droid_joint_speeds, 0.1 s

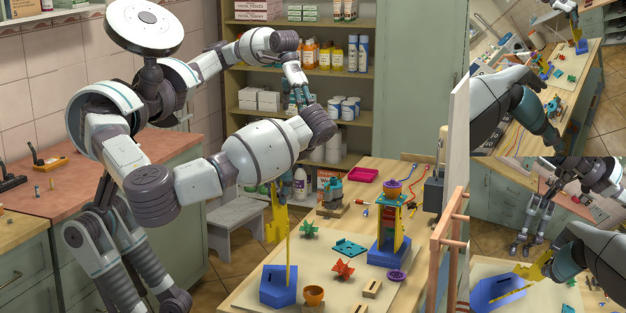R joints 104 47 -69 99 123 -109 -93, 598 -195 1106, 0 1 -100, -90 43 0, 0, tips 21 44 153, 31 64 155, 5 67 155. L joints 96 97 -52 132 110 -66 -7, 470 362 1195, 1 0 -100, -72 70 -1, 119, tips 22 14 152, 30 -130 154, 6 -130 154. Torso joints 472. Camera 1132 -1714 1784, -38 87 -33, 92 38 -4

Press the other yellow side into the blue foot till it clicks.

[0.40, 0.10, -0.80, 0.11, -0.14, -0.16, -1.26, 1.00, 0.000, 0.000, 0.000, 0.000, 0.000, 0.000, 0.000, 0.000, 0.000, 0.00, 0.00, 0.00, 0.00, 0.00, 0.00, 0.00, 0.00, 0.000, 0.000, 0.000, 0.000, 0.000, 0.000, 0.000, 0.000, 0.000, 0.002]
